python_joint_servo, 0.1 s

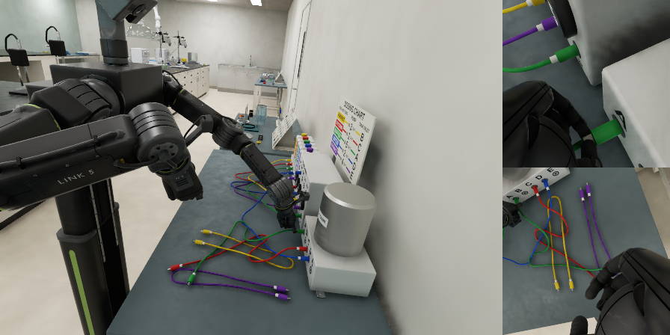R joints -39 77 51 130 119 -81 95, 319 -250 368, -24 92 -32, 42 -19 -88, 11, tips 14 23 90, 15 56 92, 5 36 63, -9 34 55, -18 33 50. L joints 62 1 -94 43 48 -67 158, 623 31 36, 39 -38 -84, -1 -91 41, 0, tips 14 -32 90, 16 -45 92, 6 -38 53, -9 -36 47, -18 -35 43. Torso joints 871. Base. Camera 457 -748 628, -2 91 -41, 99 6 9
right.servo_j([-0.684, 1.345, 0.882, 2.273, 2.081, -1.412, 1.650])
right.gripper.move(0.011)
right.move_thumb(0.014, 0.023, 0.090)
right.move_index(0.015, 0.056, 0.092)
right.move_middle(0.005, 0.036, 0.063)
right.move_ring(-0.009, 0.034, 0.055)
right.move_little(-0.018, 0.033, 0.050)
left.servo_j([1.089, 0.012, -1.636, 0.757, 0.831, -1.176, 2.759])
left.gripper.move(0.000)
left.move_thumb(0.014, -0.032, 0.090)
left.move_index(0.016, -0.045, 0.092)
left.move_middle(0.006, -0.038, 0.053)
left.move_ring(-0.009, -0.036, 0.047)
left.move_little(-0.018, -0.035, 0.043)
torso.move(0.871)
base.move(0.000, 0.000, 0.000)

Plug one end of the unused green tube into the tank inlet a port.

right.servo_j([-0.685, 1.357, 0.874, 2.265, 2.083, -1.403, 1.646])
right.move_middle(0.005, 0.036, 0.062)
right.move_little(-0.017, 0.033, 0.050)
left.servo_j([1.090, -0.034, -1.623, 0.642, 0.846, -1.138, 2.697])
left.move_thumb(0.016, -0.043, 0.084)
left.move_index(0.019, -0.033, 0.085)
left.move_little(-0.018, -0.036, 0.043)
